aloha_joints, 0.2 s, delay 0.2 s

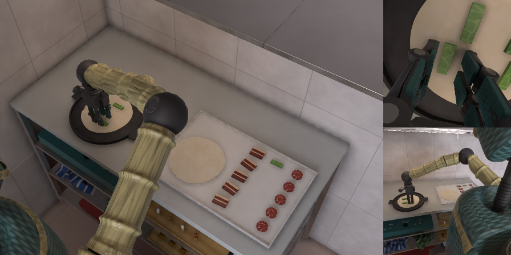R joints 110 -7 62 81 -63 -66 -14, 688 297 47, 0 0 -100, 100 2 0, 32. Torso joints 553. Camera -16 -600 1340, 51 35 -78, 55 -83 -1
[1.927, -0.121, 1.085, 1.416, -1.094, -1.147, -0.249, 0.29, 0.553]

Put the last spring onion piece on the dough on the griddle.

[1.962, 0.020, 1.078, 1.511, -1.108, -1.157, -0.300, 0.31, 0.552]
